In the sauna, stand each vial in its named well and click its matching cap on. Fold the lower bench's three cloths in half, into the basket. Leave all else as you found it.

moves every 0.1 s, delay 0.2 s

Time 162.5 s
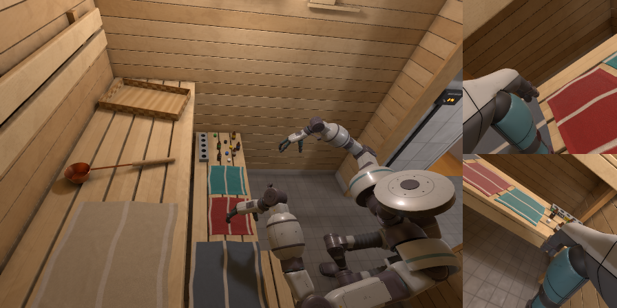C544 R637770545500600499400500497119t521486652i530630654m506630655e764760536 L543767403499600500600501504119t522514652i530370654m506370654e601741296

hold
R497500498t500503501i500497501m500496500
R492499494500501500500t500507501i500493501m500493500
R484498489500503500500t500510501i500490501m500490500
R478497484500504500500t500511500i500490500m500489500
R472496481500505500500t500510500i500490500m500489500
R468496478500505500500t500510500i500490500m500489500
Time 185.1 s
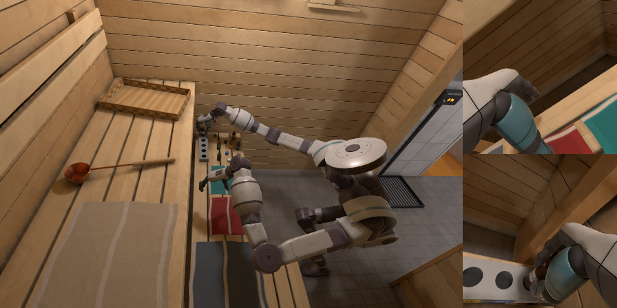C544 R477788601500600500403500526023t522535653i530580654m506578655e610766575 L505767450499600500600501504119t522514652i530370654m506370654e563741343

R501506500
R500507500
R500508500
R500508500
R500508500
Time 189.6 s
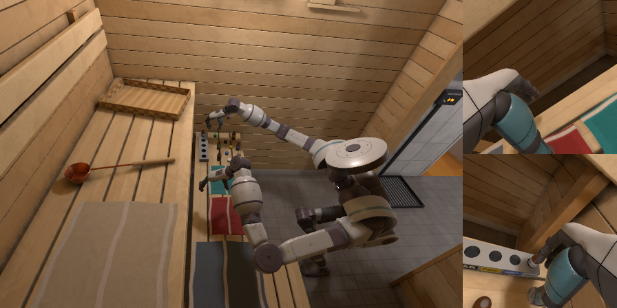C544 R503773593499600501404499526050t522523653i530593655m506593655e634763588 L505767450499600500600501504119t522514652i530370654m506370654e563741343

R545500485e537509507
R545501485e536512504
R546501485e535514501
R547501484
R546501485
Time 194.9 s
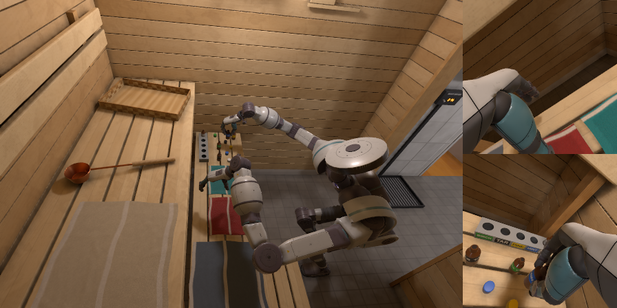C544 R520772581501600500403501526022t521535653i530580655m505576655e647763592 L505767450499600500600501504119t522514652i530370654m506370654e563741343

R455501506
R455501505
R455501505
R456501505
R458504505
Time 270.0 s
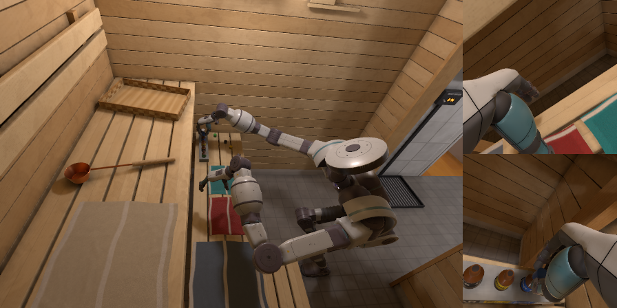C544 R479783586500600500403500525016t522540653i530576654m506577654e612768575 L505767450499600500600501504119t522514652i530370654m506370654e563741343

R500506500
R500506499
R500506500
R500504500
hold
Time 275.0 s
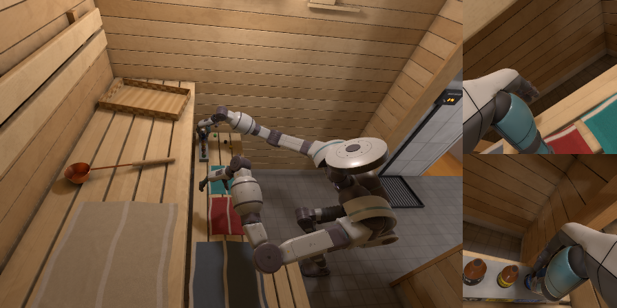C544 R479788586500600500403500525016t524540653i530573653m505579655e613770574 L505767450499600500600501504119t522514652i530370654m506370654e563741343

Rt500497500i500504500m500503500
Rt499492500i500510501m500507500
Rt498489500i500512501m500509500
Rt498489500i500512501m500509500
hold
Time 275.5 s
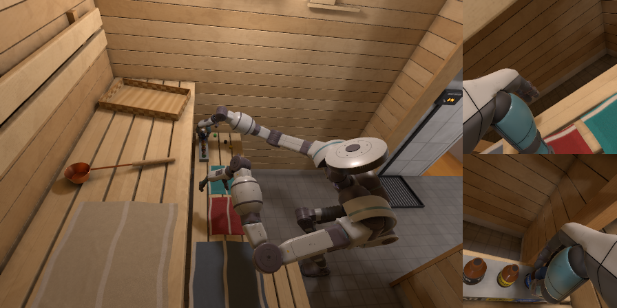C544 R479788586500600500403500526031t523532653i530583654m505586655e613770574 L505767450499600500600501504119t522514652i530370654m506370654e563741343

Rm501502500
hold
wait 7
R500493500
R500485500
R502475500
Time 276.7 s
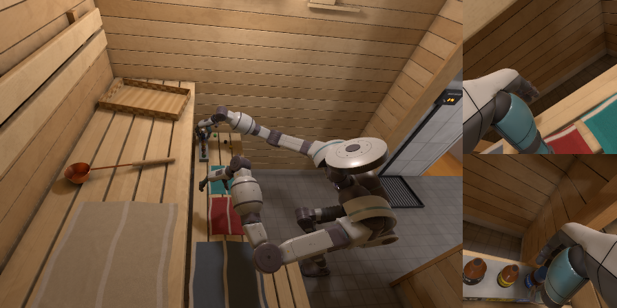C544 R479788586500600500403500526044t522526653i530590655m506591655e612770574 L505767450499600500600501504119t522514652i530370654m506370654e563741343

R506473499
R517476498
R530485497
R540494496
R545500494
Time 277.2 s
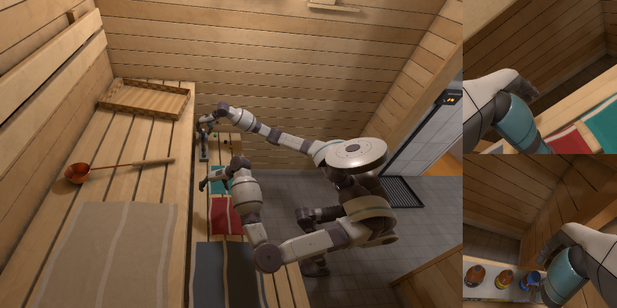C544 R484777586500600500403500526044t522526653i530590655m506591655e616767578 L505767450499600500600500504119t522514652i530370654m506370654e563741343

R546506494
R546510494
R545515494e544510512
R545517494e541521503
R545519495e541522500
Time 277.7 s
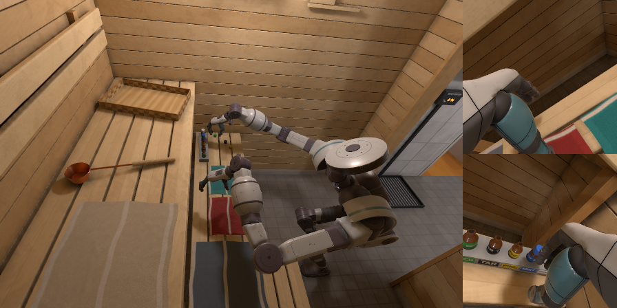C544 R506778583499600501403499526044t522526653i530590655m506591655e640770587 L505767450499600500600501504119t522514652i530370654m506370654e563741343

R544518495e542518500
R542520495
R536524496
R525530498
R514534499
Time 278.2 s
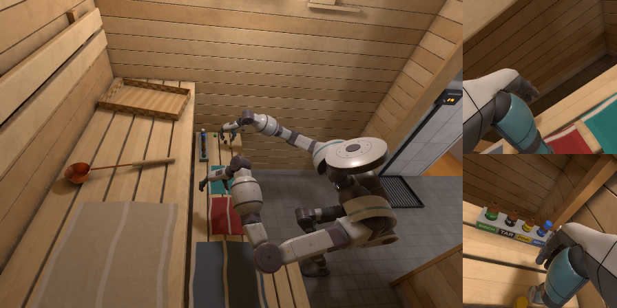C544 R528788580499600500403499526044t522525653i530590655m506591655e660780586 L505767450499600500600501504119t522514652i530370654m506370654e563741343

R506533499
R502527500
R501517500
R500510500
hold
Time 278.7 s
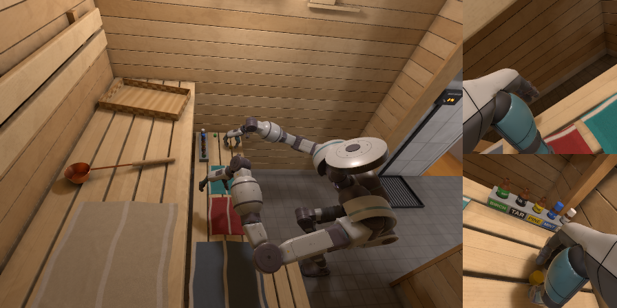C544 R534803579500600500403500526044t522525653i530590655m506591655e667787583 L505767450499600500600501504119t522514652i530370654m506370654e563741343

R500501500
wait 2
Rt499502500i500498500m500498500
Rt499505500i500495500m500494500
Rt500509500i500491500m500491500
Rt500511500i500490500m500489500
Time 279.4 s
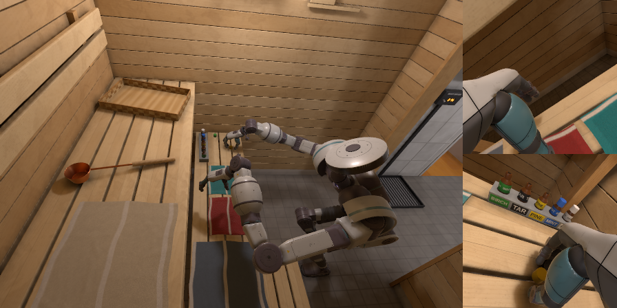C544 R534804579500600500403500526042t522526653i530589655m506589655e667787582 L505767450499600500600501504119t522514652i530370654m506370654e563741343

Rt500510500i500495500m500494500
Rt500503500i500495500m500494500
Rt500502500i500496500
Rt500499500i500499500m500499500
Rt501505499i500498499m500499499
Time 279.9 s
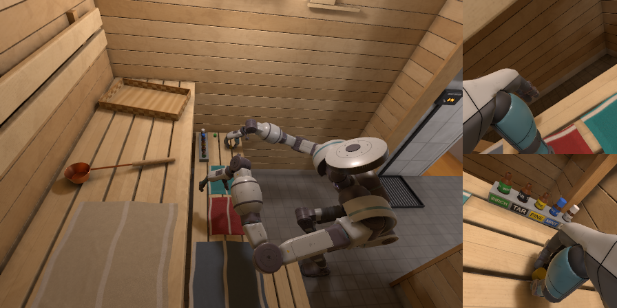C544 R534804579500600500403500526020t521537653i530579655m506578655e667787582 L505767450499600500600501504119t522514652i530370654m506370654e563741343

Rt501511497i500495498m500498498
Rt501514496i500492497m500496498
hold
Rt501508498i500495498
Ri500495499
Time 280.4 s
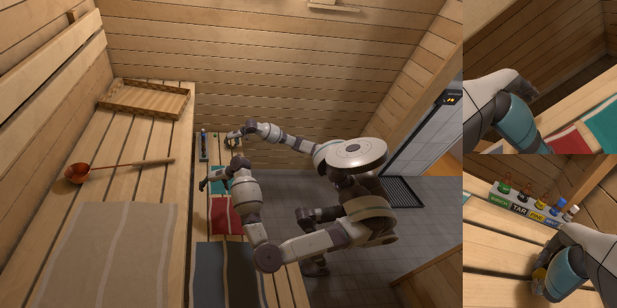C544 R534804579500600500403500526017t521540652i530577654m506577654e667787582 L505767450499600500600501504119t522514652i530370654m506370654e563741343

hold
R500499500
R500493500
R500485500
R499476500
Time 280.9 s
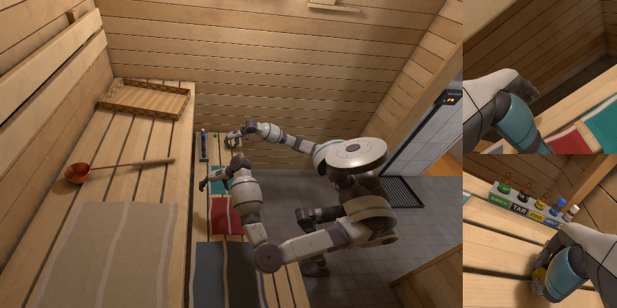C544 R534804579500600500403500526017t521540652i530577654m506577654e667787583 L505767450499600500600501504119t522514652i530370654m506370654e563741343

R496471499
R487469498
R477472497
R467476496
R461480495e459485501
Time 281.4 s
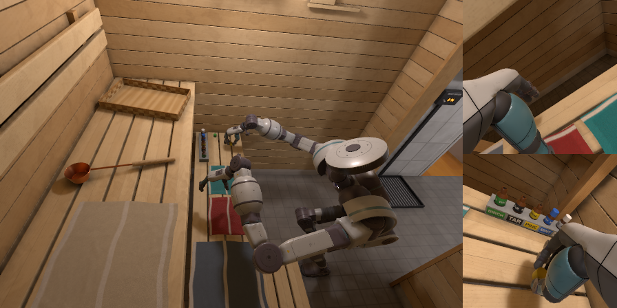C544 R530791579500600500403500526017t521540652i530577654m506577654e659779587 L505767450499600500600501504119t522514652i530370654m506370654e563741343

R458482494t501509498i499493498e456490495
R457484494t502510498i499492498m500496499e455494491
R457484494t502512497
R457486493
R456489493i500491497m500495498
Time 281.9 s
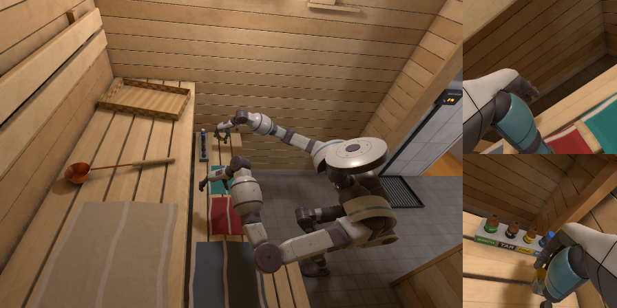C544 R510781576501600500403501526017t521539653i530577654m506576654e636773585 L505767450499600500600501504119t522514652i530370654m506370654e563741343

R455494493
R456498493
R459502493
R469507495
R481511497
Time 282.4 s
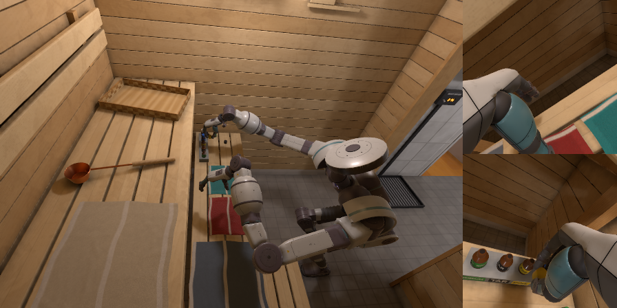C544 R488776573501600499403501526016t522540653i530577654m505576654e614771575 L505767450499600500600501504119t522514652i530370654m506370654e563741343

R492511499
R498509500t501510497i499493498m501497499
R500505499t501508498i499494498
hold
hold
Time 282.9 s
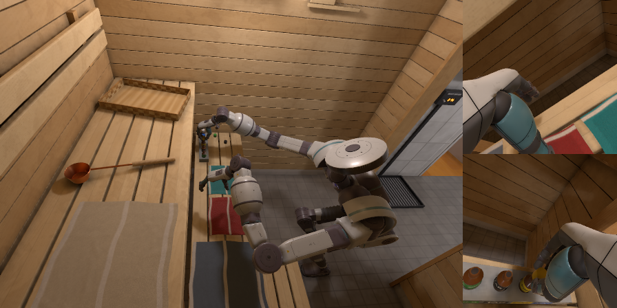C544 R481781572500600500403500526016t521539653i530577654m506576654e611773572 L505767450499600500600501504119t522514652i530370654m506370654e563741343

Rt501509498
hold
R500501501
R499503502t501510497
R499505502t501511497
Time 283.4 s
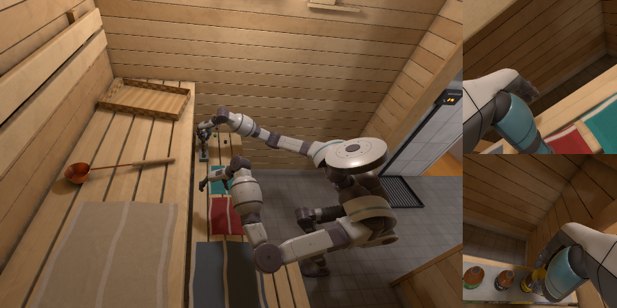C544 R481781572500600500403500526017t521539653i530577654m506576654e611773572 L505767450499600500600501504119t522514652i530370654m506370654e563741343

R500506500i500493498
R500506500
R500506500
R500507500t501511497
R500507500i499492498
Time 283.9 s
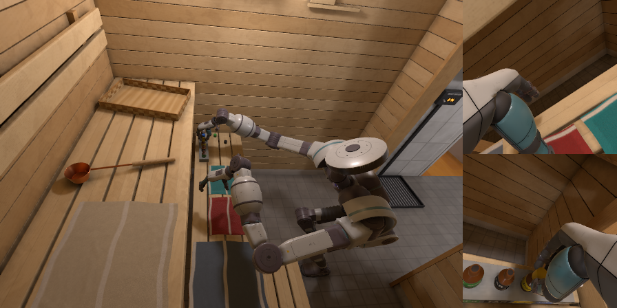C544 R481783572500600500403500526016t521539653i530577654m506576654e611774572 L505767450499600500600501504119t522514652i530370654m506370654e563741343

R500506500t502512497
R500504500m500496499
Rt502513497
R500503500
Ri500491497
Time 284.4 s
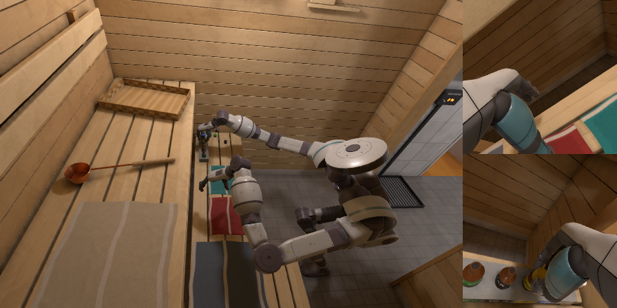C544 R480786572500600500403500526016t521540653i530577654m506576654e612775571 L505767450499600500600501504119t522514652i530370654m506370654e563741343

hold
Rt502515496i500490497m500495498
Rt503524492i499485495m501492497
Rt503526490i499483494
R500504500t503527490i499482494m501491497
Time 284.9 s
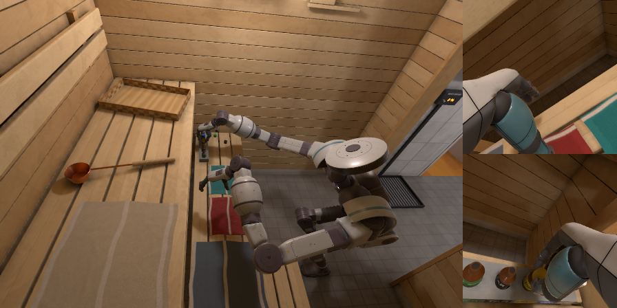C544 R480786572500600500403500526016t521540653i530577654m506576654e612775571 L505767450499600500600501504119t522514652i530370654m506370654e563741343

hold
R500505500
R500507500
R500508500t503525491
R500509500
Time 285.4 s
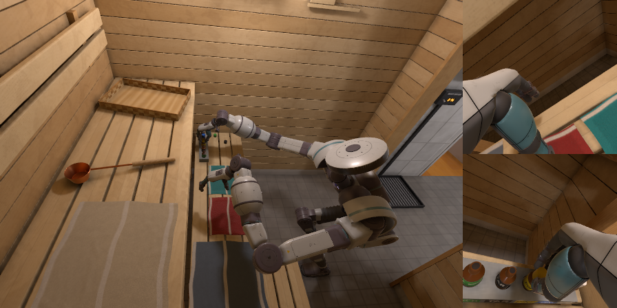C544 R480786572500600500403500526015t521541653i530576654m506576655e612775571 L505767450499600500600501504119t522514652i530370654m506370654e563741343

R500510500t503524492i500483495
R500511500
R500512501
R500514501t503522492i499484494m500492497
R500515501t502521493i499485495
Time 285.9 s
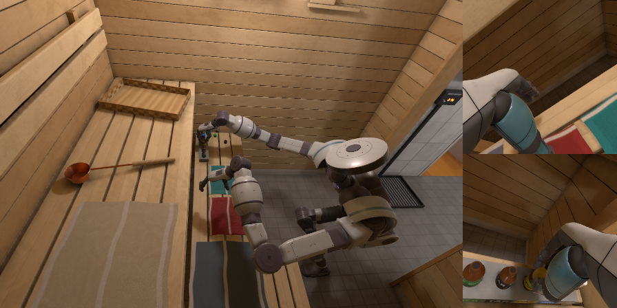C544 R481786572499600500403499526014t521541653i531576655m506575655e613775571 L506767450499600500600501504119t522514652i530370654m506370654e563741343

R500516500i499486495
R500517500t502522493i499485495
R500517501t502523492
R500517501
R500518501
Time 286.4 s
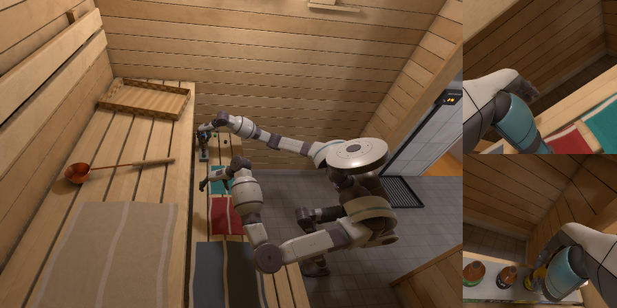C544 R480787572499600500403499526014t522541653i531575654m506575654e613776571 L506767450499600500600501504119t522514652i530370654m506370654e563741343

Rt502524492i498485495m501492497
hold
Ri499484494
hold
R500515501t502523492i499485495
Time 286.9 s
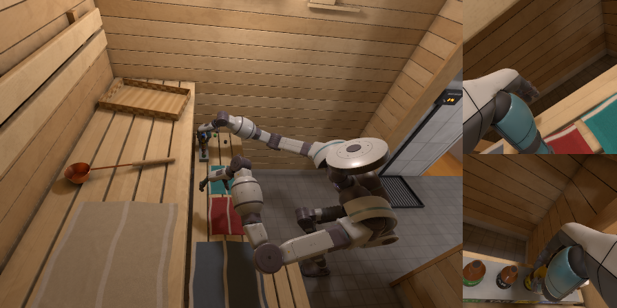C544 R480788572499600500403499526013t523540653i531575654m506574653e613776571 L506767450499600500600501504119t522514652i530370654m506370654e563741343

R500512501t501520493i498488496m500494498
R500508501t501519494i498489496
R501503501t501517495i499489497m501495499
R501499501i499489497m501495499
R500498501t501516495
R500497500t501515496i499490497
Rt501514496i500491497m501495498
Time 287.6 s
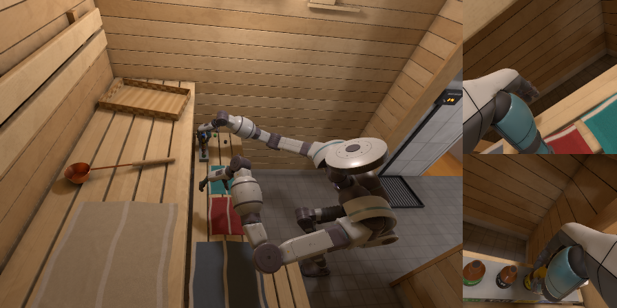C544 R481787572500600500403500526015t522540653i530575654m506575654e612775571 L505767450499600500600501504119t522514652i530370654m506370654e563741343

Rt501512497i500492498
Rt501511497i500493498m500496498
Ri499494498
Rt500510497i499495498
R500502500m501497499
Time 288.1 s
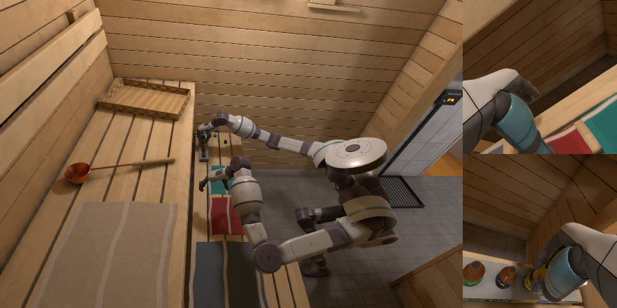C544 R481786572500600500403500526015t522539653i531575655m505575654e612775571 L505767450499600500600501504119t522514652i530370654m506370654e563741343

R500503500
R500503500t501511497i499493498m501496499
Rt501513497m500495498
Ri499492498
hold
Rt501510497i500494498m501496498
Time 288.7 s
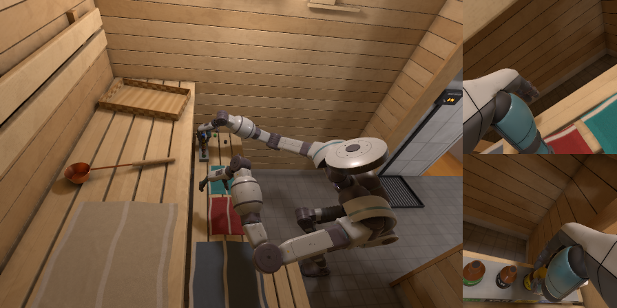C544 R481787572500600500403500526015t522539653i530576654m505575654e612775571 L505767450499600500600501504119t522514652i530370654m506370654e563741343

Rt500503499i500498499m500499499
Rt500499500i500501500m500501500
hold
Ri500501500m500501500
Rt500499500i500501500m500502500
Rt500497500i500503500m500504500
R500500500t500493500i500508500m500509500
Rt500490500i500510500m501511500
Rt500490500i500511500m501511500
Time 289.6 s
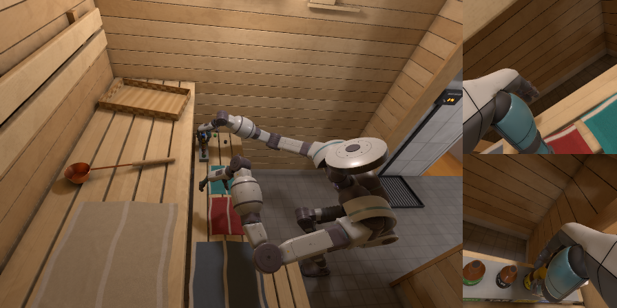C544 R481787572500600500403500526022t522536653i530579654m505579654e612775571 L505767450499600500600501504119t522514652i530370654m506370654e563741343

Rt500494500i500506500
Rm500503500
hold
hold
hold
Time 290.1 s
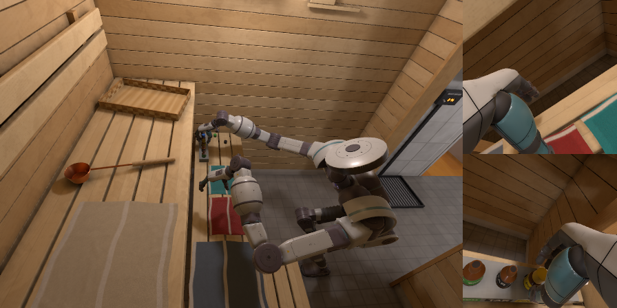C544 R481787572500600500403500526045t522525653i530590654m506591654e612775571 L505767450499600500600501504119t522514652i530370654m506370654e563741343

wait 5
R500494500
R500486500
R501478501
R505475502
R514478507
R523485512
R532494517
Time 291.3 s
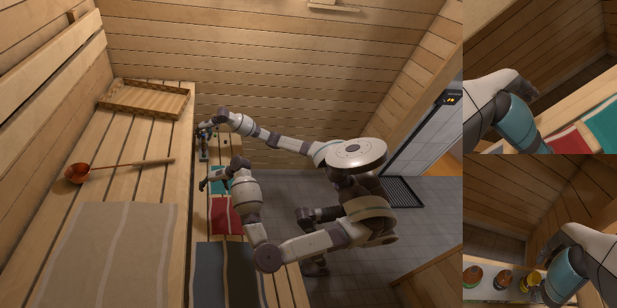C544 R481779573500600500403500526045t522525653i530590654m506591654e611772572 L505767450499600500600501504119t522514652i530370654m506370654e563741343

R536500519
R537505520
R536509520
R536514519
R535517518
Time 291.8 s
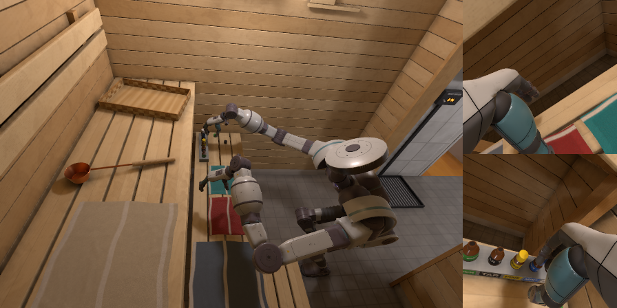C544 R499777582499600500403499526045t522525653i530590654m506591654e630771583 L505767450499600500600501504119t522514652i530370654m506370654e563741343

R534519518
R533520518
R530523516
R525526513
R516530509
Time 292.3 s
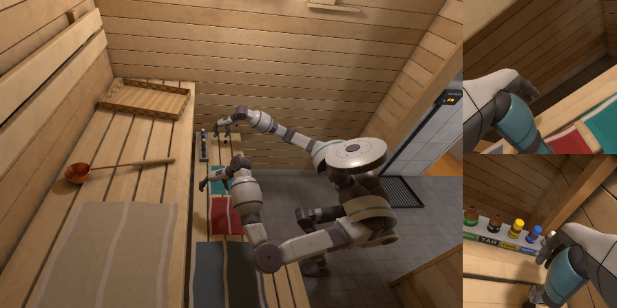C544 R517786591499600500403499526045t522525653i530590654m506591654e651773588 L505767450499600500600501504119t522514652i530370654m506370654e563741343

R508533504
R503530501
R501524500
R500516500
R500509500
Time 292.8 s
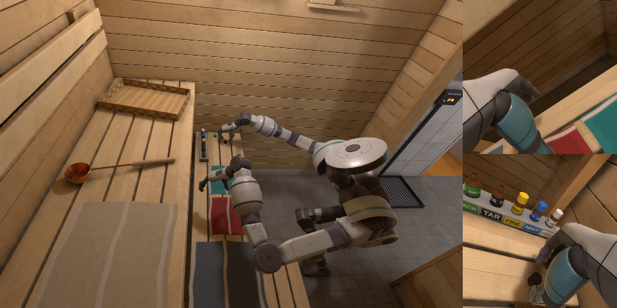C544 R523801594500600500403500526045t522525653i530590654m506591654e658780586 L505767450499600500600501504119t522514652i530370654m506370654e563741343

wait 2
R500501500t500503500i500499500m500499500
Rt500506500i500495500m500495500
Rt500510500i500492500m500492500
Rt500512500i500490500m500490500
Rt500511500i500490500m500489500
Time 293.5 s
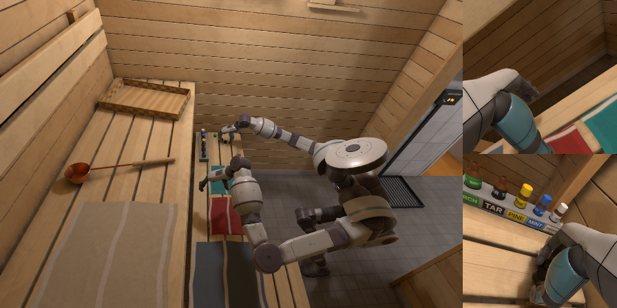C544 R523804594500600500403500526039t522528653i530587654m506588654e658781586 L505767450499600500600501504119t522514652i530370654m506370654e563741343

Rt500503499i500499500m500499500
Rt500507498i500495499m500498500
Rt501512497i500492498m500497499
Rt501514496i499490497m500495498
Rt501510497i499493498m500497499
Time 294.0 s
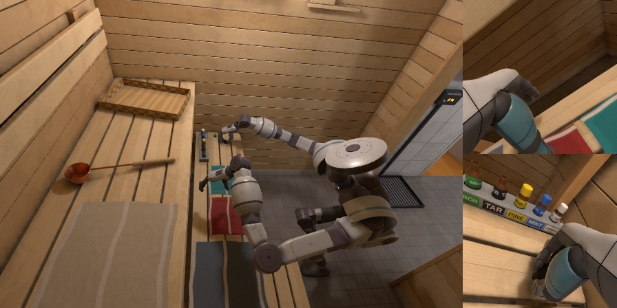C544 R523804594500600500403500526019t521539653i530578654m506579654e658781586 L505767450499600500600501504119t522514652i530370654m506370654e563741343

Rt501508498i500495498
hold
hold
R500493500
R500485500
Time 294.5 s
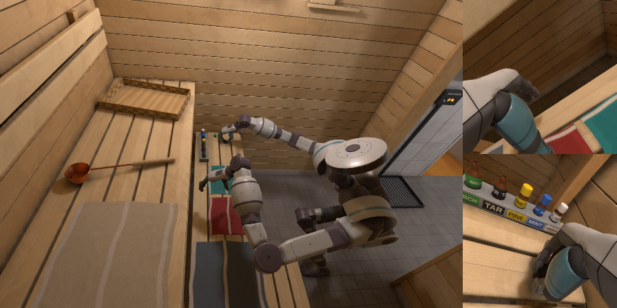C544 R523804594500600500403500526016t522541652i530577654m506578654e658781586 L505767450499600500600501504119t522514652i530370654m506370654e563741343

R499474500
R497470497
R490469491
R482472484
R475476477
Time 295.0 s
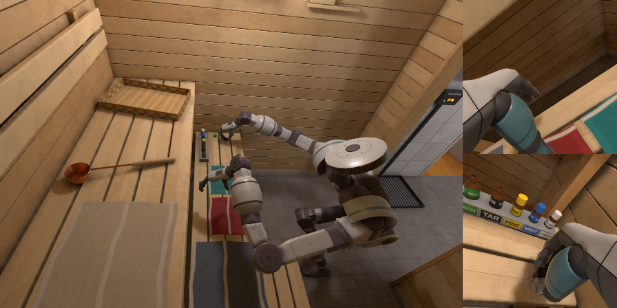C544 R522794593500600500403500526016t522540653i530577654m506578654e655775588 L505767450499600500600501504119t522514652i530370654m506370654e563741343

R470481472
R468483470
R467483470
R468484470
R468485470
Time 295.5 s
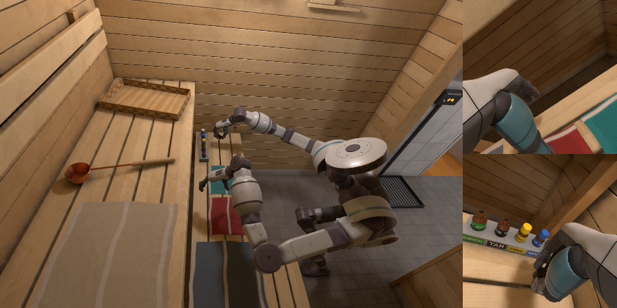C544 R508783581501600500403501526016t522540653i530577654m506578654e636772585 L505767450499600500600501504119t522514652i530370654m506370654e563741343

R467489469
R466493469
R467498469
R470501472
R478506479
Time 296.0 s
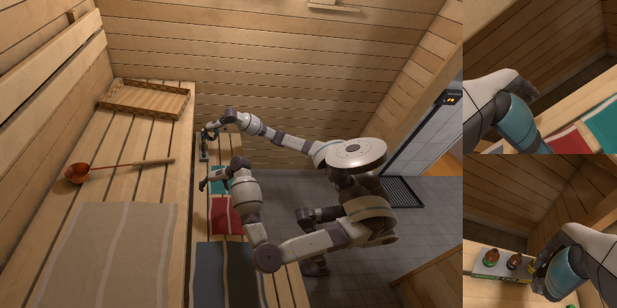C544 R491777565501600500403501526016t522541653i530577654m506578654e616773575 L505767450499600500600501504119t522514652i530370654m506370654e563741343

R486510488
R494511494i499494499
R498508499
R501505500500500501500
hold
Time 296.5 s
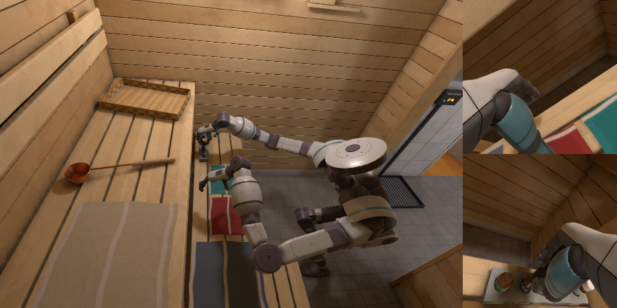C544 R482780557500600500403500526016t522541653i530577654m506578654e610775570 L505767450499600500600501504119t522514652i530370654m506370654e563741343

R500500500
hold
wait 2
R501501500
R501503501
R500505501
